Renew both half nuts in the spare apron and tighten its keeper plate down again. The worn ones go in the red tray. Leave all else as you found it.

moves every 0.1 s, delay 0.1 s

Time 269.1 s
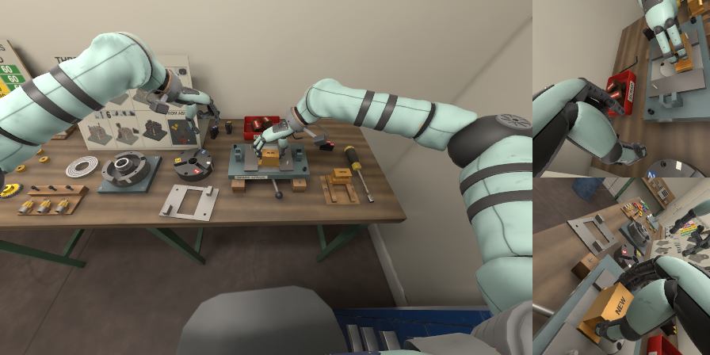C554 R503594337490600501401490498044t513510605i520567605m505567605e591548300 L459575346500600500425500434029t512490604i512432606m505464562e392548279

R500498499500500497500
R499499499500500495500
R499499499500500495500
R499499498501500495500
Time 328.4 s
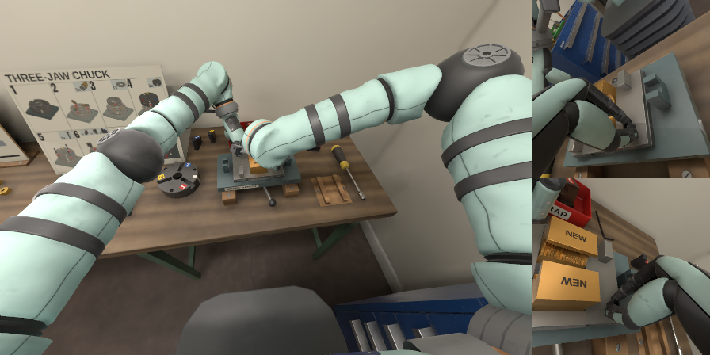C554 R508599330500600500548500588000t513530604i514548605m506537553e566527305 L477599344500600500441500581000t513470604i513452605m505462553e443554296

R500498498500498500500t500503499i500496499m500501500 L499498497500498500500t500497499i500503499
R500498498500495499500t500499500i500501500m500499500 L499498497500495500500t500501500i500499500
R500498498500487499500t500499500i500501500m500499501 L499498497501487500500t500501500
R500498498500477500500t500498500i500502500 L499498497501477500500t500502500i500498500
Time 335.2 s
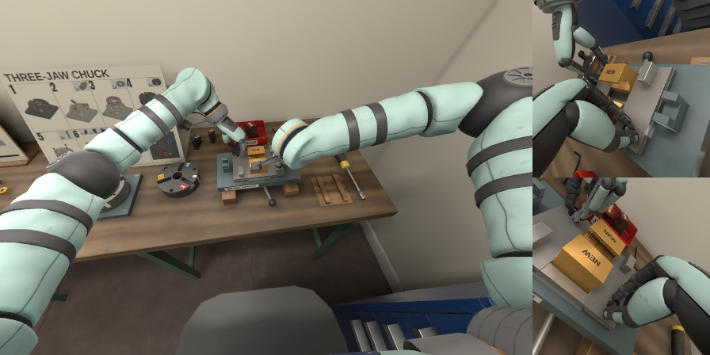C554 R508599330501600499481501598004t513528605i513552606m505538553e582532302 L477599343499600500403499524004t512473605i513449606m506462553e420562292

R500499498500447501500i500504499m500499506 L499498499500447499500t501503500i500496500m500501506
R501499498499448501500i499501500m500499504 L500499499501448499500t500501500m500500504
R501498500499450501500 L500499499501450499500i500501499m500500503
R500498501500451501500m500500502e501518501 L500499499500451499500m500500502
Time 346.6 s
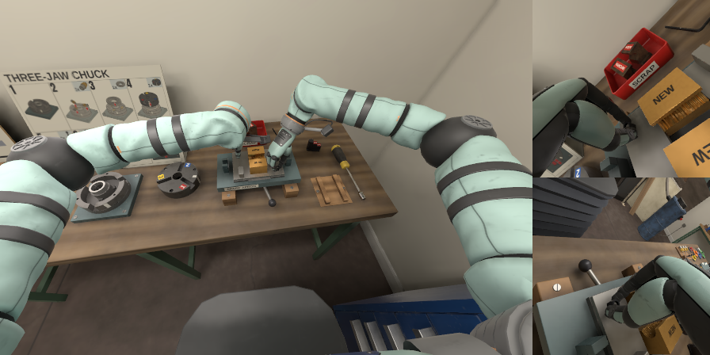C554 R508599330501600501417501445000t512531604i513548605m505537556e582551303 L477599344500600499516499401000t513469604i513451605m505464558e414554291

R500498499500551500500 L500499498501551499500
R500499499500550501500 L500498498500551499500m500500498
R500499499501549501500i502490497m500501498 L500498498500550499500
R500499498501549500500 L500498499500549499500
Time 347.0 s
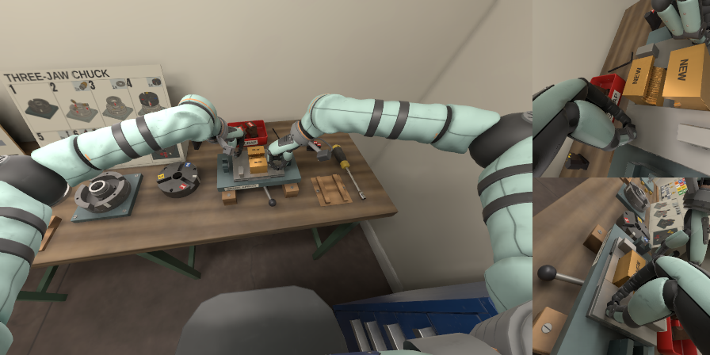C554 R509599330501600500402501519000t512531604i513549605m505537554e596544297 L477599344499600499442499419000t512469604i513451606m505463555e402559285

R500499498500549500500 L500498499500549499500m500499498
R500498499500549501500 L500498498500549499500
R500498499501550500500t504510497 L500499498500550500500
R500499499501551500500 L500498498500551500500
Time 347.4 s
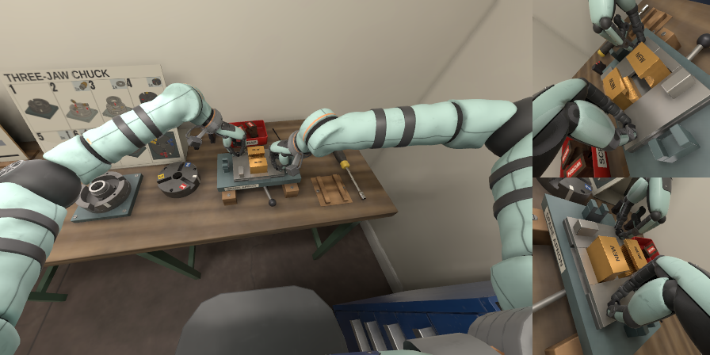C554 R509599330500600499441501581000t511532604i514550605m505538553e595538297 L477599344500600500402500481000t512469604i513451605m505463553e405562286

R500498499501551500500 L500498498500551500500
R500498499501552499500e452483516 L501498498500551500500
R500498499501552498500 L501498498500551500500
R500498499500546498500 L500498498501546500500
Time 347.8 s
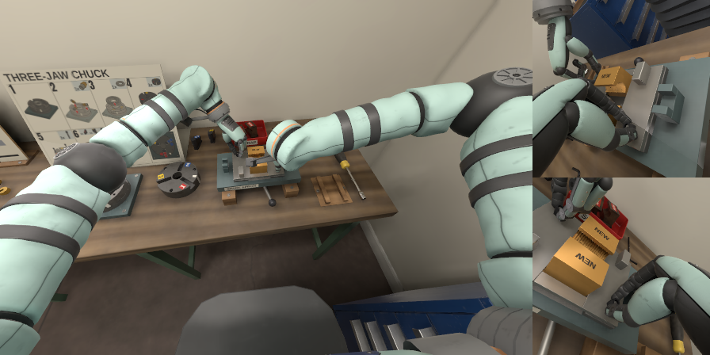C554 R508599330499600500516500599000t513532604i514549605m505538553e579533303 L477599344501600499417501556000t512470604i513452605m505462553e424559294

R500498499500527499500 L500498497501527501500t502490497
R500498499501509499500
hold
hold
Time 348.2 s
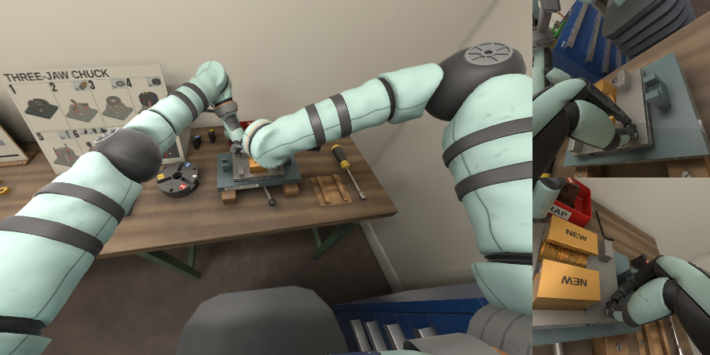C554 R508599330500600501548499588000t513531604i514549605m505538553e566527305 L477599344501600499440501580000t513470604i514452605m505462553e442554296

hold
L500498497500500500500
L499497496
hold
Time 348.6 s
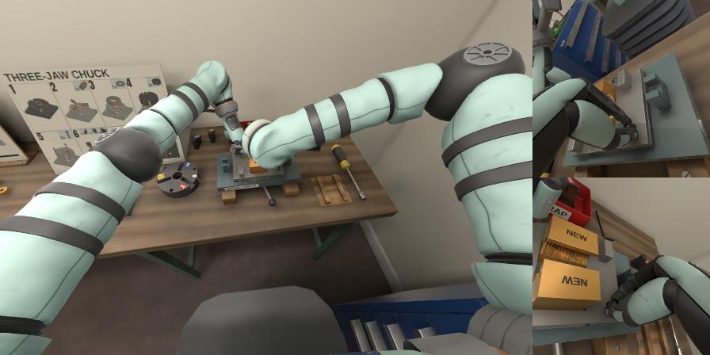C554 R508599330500600501547499588000t513531604i514549605m505538553e566527305 L478599344500600499440501580000t513470604i514452605m505462553e443554296

hold
Rt502510497 Li501509497
R500498499500498500500t501505499i500495499 L500498496501498500500t501495499i501504499
R500498499500495500500t500500499i500501500 L500498496501495500500t500501500i501500500
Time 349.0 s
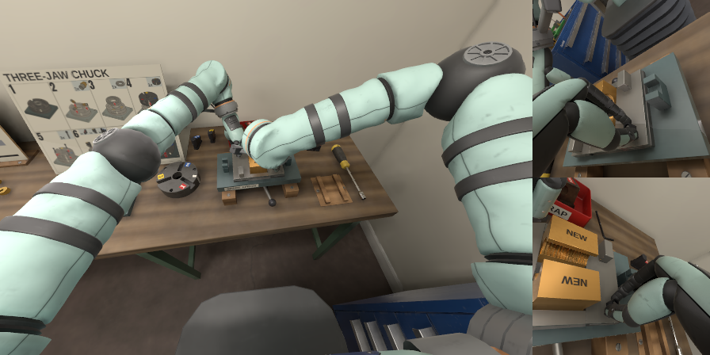C554 R508599330500600501547499588000t513531605i514549605m505538553e566527305 L477599344500600500440500580000t513470604i513452605m505462553e442554296

R500498499500486500500t500499500 L499498497500486500500i500499500
R500499498500475500500t500499500i500502500 L499498497500475500500t500501500i499498500
R500499498500463500500t500498500i500502500 L500498497500462500500t500501500i499497500
R500499499499452501500t500497500i500503500 L500498498500451500500t501503500i500496500
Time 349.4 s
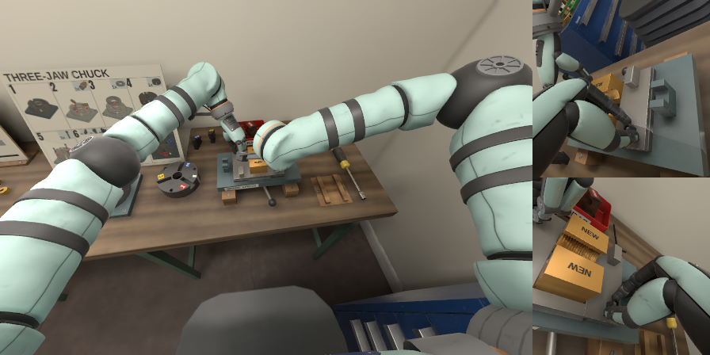C554 R508599330501600500519500598003t513529605i514551606m505538553e572530305 L477599343499600500419499559003t512473605i513451605m505462553e431557295

R501499499499447501500t500496500i500504500 L499498499500447499500t501503499i500496500
R501498498500446500500 L499499499500446499500m500500502
R500499499500447500500t500497500i500502500m500500502e527505486 L500499498500447499500m500500503
R500499499500448501500m500499502 L500499498501448499500t500501500i500499500m500501503
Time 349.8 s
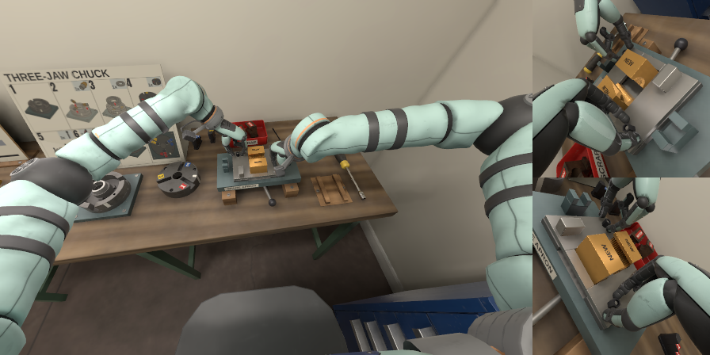C554 R508599330502600500443501582008t513525605i514555606m505538553e592539299 L477599343499600500402498483008t513476604i513447605m505463554e409563288

R501499500500450501500i499499500m500499504 L499499499500450499500m500501506
R500499501499451501500 L500499499500451499500
R499499501499450501500 L500498499500450500500
R499498499500447501500 L500498500500447500500m500500502
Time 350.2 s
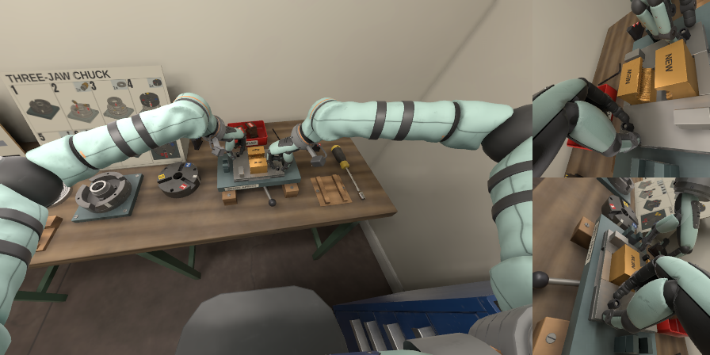C554 R509599331502600500402502520009t513524605i513554606m505537556e596540297 L477599343499600499441499419009t513476604i513446605m506464560e401558285

R500498498500446501500 L501498500501446499500i499500500m500500502
R499498498500446500500m500500501 L501498499501446500500
R499498498500446500500m500500502 L500498499500446500500
R499498499500447500500m500501503 L499498499500446500500
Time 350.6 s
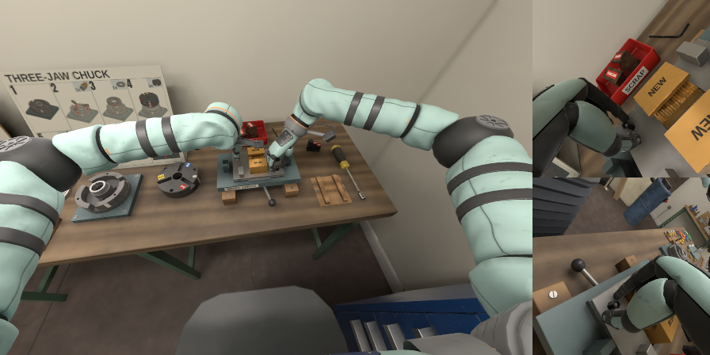C554 R508599330500600500419500441009t513524605i513554606m505537557e586549302 L477599343501600500519500402009t513476604i513445605m506464562e410553290

R499499499500462499500m500501503 L500498499500462501500
R499498499501484499500m500500502 L500497499500484501500
Rm500500502 Lm500500501
R500498498
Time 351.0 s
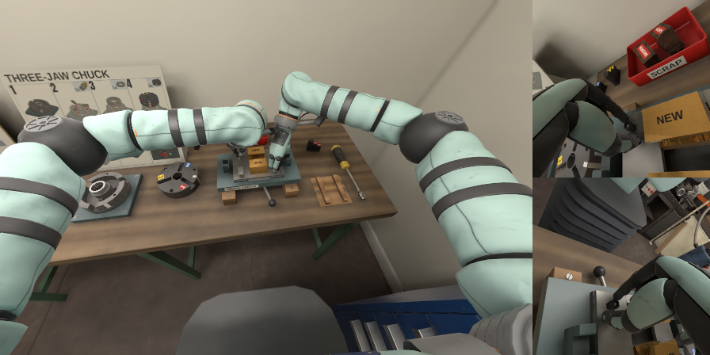C554 R508599330499600500452500412009t513524605i513554606m505537560e572550306 L477599343501600500560500420009t513476604i513445605m506464562e422548294

R500499498500500499500
R500499499m500500501
hold
L500499500
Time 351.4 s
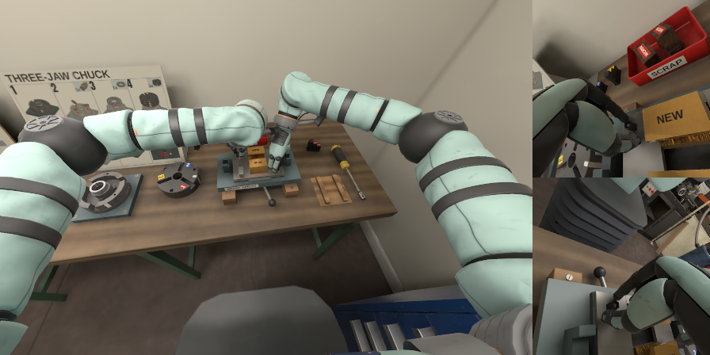C554 R508599330500600500452500412009t513524605i513554606m505537561e572550306 L477599344500600500560500420009t513476604i513445605m506464562e423547295

hold
hold
Rt500502500i500498500 L500499498i500502500
Rt500506500i500494500 Lt500496500i501506500
hold
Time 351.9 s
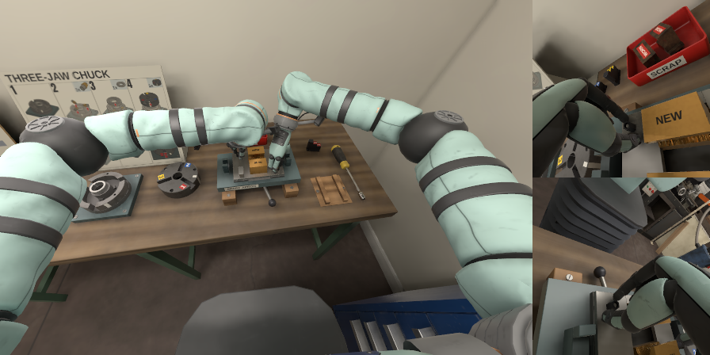C554 R508599330500600500452500412008t513525605i513553606m505537562e572550306 L477599344500600500560500420009t513476604i513446606m506464562e423548295

Rt500505500i501494500 Lt500496500i501506500
Rt500505500i501494500 Lt500496500i500501499
Rt500503499i501496499
Rt500507498i501492497m500499499 Lt500496500i500500499
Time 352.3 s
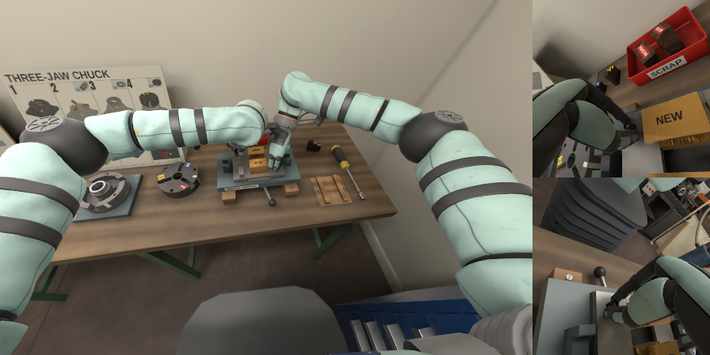C554 R508599330500600500452500412001t513529605i513549607m505537562e572550306 L477599344500600500560500420002t513472604i513450606m506464563e423548295

Rt501511496i502489495m500500497 Lt500496500
Rt501511496 Li500499500
Rt502512496i502488496m500500497 Lt499499499i500502499
Rm500500497 Lt500495498i501507498m500500498
Lt501491497i502511497m500500497
R500498499500501500500m500500497 L500498499500501500500t501491497
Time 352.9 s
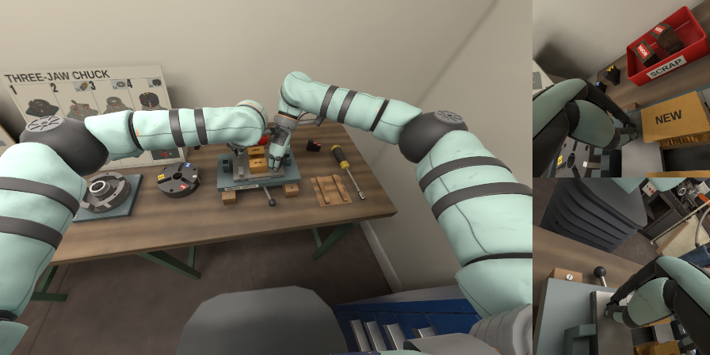C554 R508599330500600500452500412000t513530604i514548606m505537558e572550306 L477599344500600500560500420000t513469604i513449605m506464562e423548295

R500498498500516500500 L500498499500516500500t501491497m500500497
R500499498501537500500e531499492 L500499498500537500500m500500497
R500499499501548500500m500500498 L500499498500548500500t501490497e463518486
R501498499500550500500 L500498498500550500500m500500497
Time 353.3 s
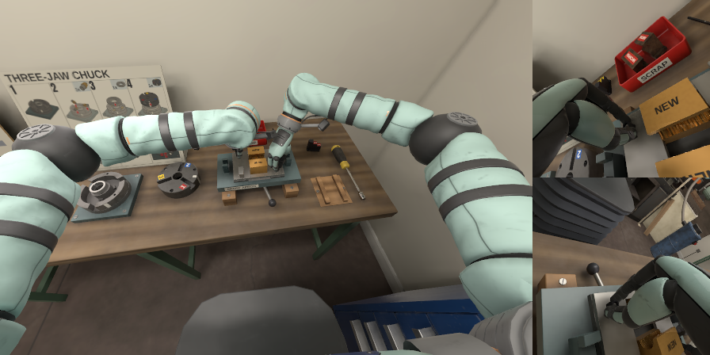C554 R508599330501600501430501428000t513530605i514547606m506537555e579550304 L477599343500600500536500407000t513468604i514450605m506464559e416552292

R501499499500551501500 L500498499500551500500
R501499499500552501500 L500499499500552499500
R501499499500550501500 L500499499500550499500t502492497i501510496m500500498
R501499498500548501500 L500499499500548499500
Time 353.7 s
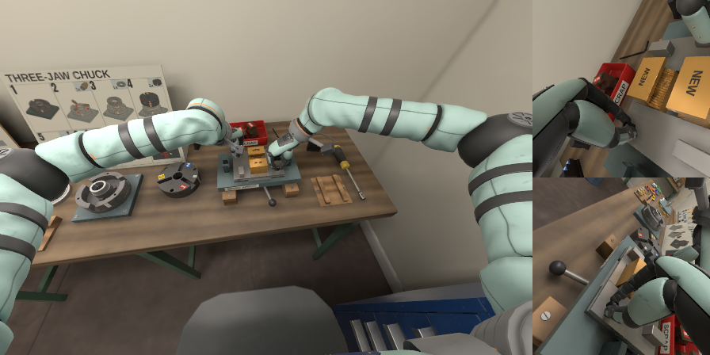C554 R508599331501600500400501498000t513530604i514548606m506537554e594545298 L477599344500600499460499409000t513468604i514450605m506464556e403557286

R501499498500547500500 L501498499500547500500
R501499498500547500500m500501499 L501498499501548500500m500499498
R501499498501549501500 L501498498501549500500
R501499498501551501500 L501498498500550500500
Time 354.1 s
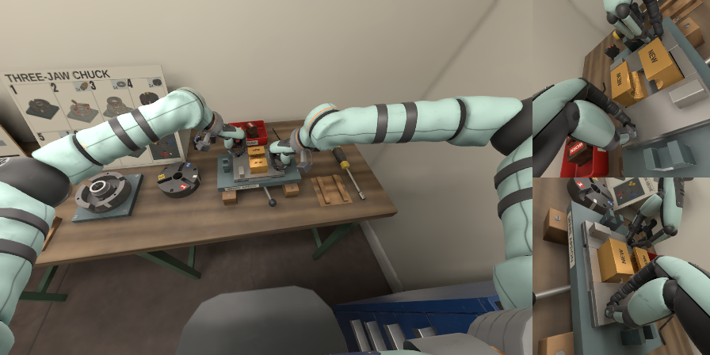C554 R509599330501600499424501565000t512531604i514548606m506537554e596536297 L477599344500600499409499459000t513468604i513451605m506463554e403560286

R500499498501552500500 L501498498500552500500
R500499498501551499500e456487517 L501498498500552500500
R500499498501551499500 L501498497501551500500
R500499498500552499500 L501497498501551500500
